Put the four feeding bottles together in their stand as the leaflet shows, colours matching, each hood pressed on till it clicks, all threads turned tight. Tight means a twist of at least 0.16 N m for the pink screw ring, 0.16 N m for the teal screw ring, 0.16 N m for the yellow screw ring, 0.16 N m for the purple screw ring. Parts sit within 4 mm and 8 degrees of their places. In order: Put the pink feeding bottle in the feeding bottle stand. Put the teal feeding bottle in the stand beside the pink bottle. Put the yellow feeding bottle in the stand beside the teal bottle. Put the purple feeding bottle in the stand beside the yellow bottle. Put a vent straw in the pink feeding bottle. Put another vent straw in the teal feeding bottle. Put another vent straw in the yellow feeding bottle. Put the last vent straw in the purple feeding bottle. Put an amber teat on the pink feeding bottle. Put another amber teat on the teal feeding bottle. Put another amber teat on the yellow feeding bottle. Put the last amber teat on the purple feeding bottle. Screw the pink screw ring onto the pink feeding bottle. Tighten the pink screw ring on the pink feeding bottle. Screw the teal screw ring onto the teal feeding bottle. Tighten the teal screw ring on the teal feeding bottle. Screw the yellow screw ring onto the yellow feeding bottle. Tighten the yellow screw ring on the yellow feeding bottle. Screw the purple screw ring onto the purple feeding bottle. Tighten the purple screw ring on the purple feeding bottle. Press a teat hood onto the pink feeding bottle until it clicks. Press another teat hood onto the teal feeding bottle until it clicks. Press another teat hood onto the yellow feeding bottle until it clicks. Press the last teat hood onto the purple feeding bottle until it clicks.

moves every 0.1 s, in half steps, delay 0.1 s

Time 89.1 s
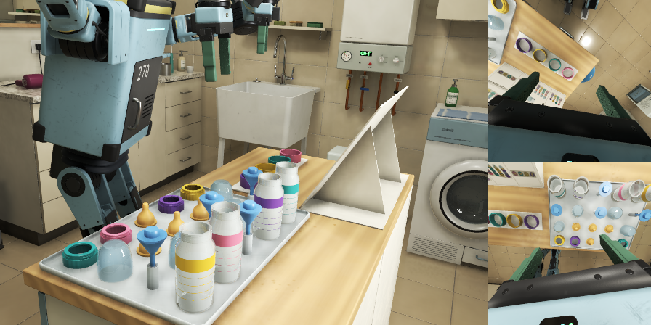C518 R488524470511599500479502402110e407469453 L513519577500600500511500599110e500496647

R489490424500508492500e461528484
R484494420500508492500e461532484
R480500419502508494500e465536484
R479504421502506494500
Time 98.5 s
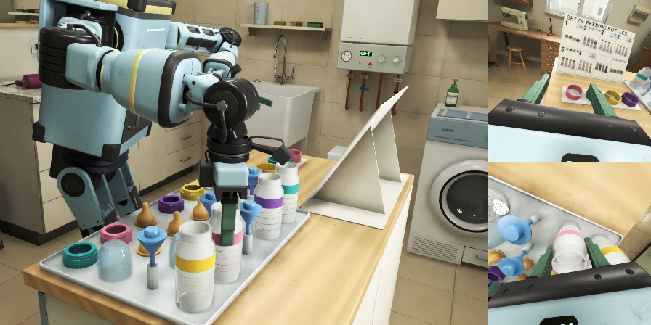C518 R496581414500600500515500401056e426517443 L520562603584518449448500415074e483520701

R502426507
R505406512
R510396524
R512400537e506470502
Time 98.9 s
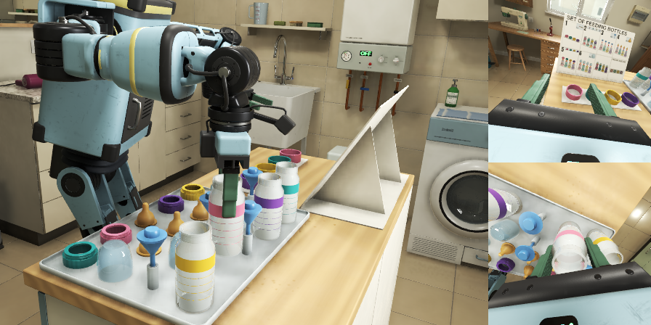C518 R497561416500600500515500401056e425512443 L520562603584518449448500415074e483520701

R515410555
R519422570
R525442586
R526462595
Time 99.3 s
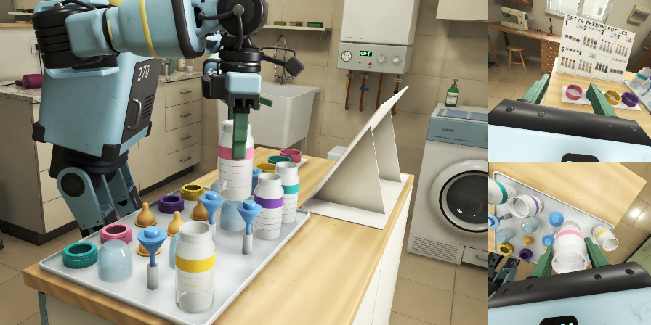C518 R500545428500600499515499401056e427508443 L520562603584518449448500415074e483520701

R528480604502500501500
R530494605
R529504607e530494511
R527508606e533492514
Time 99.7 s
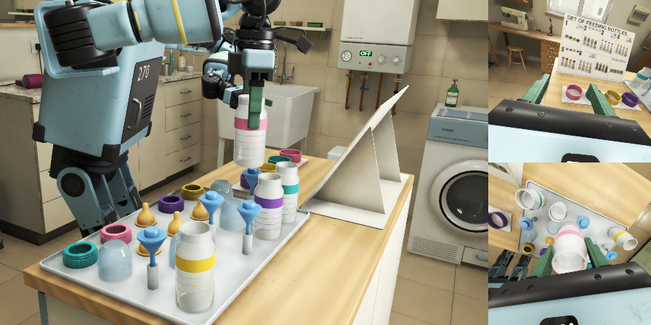C518 R506541451500600500515500401056e433507445 L520562603584518449448500415074e483520701

R529506608
R529506607501500498500
R527510606
R527506606
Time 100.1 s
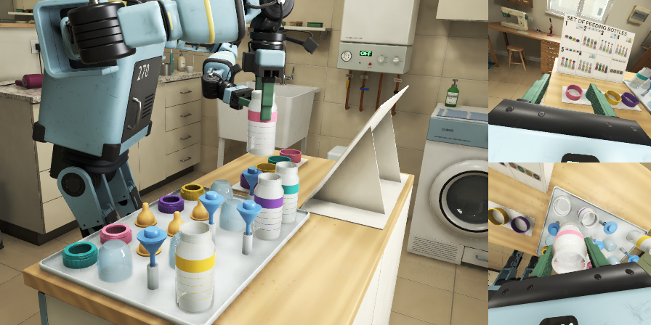C518 R512543474500600499515499401056e443506450 L520562603584518449448500415074e483520701

R529508607e557492533
R529508607
R527506606
R527506608
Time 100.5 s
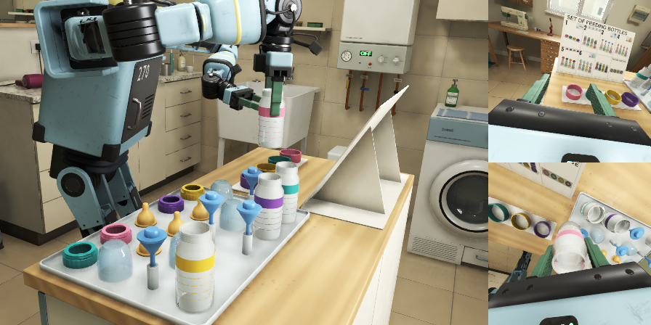C518 R518544497500600499515499401056e456505458 L520562603584518449448500415074e483520701

R527508606
R529508607e559494561
R529506607502500499500e556492564
R527506606e553494568
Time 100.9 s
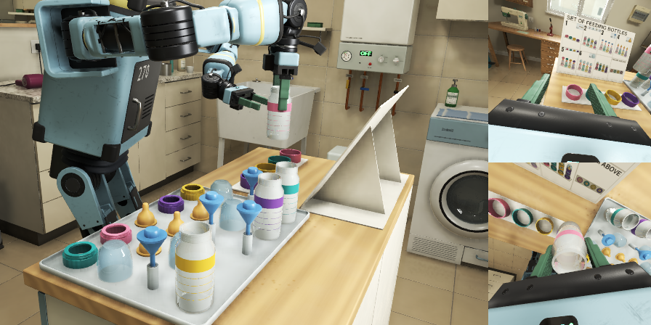C518 R525546520500600500515500401056e470504471 L520562603584518449448500415074e483520701

R525508605
R527506606
R527508606
R527512608
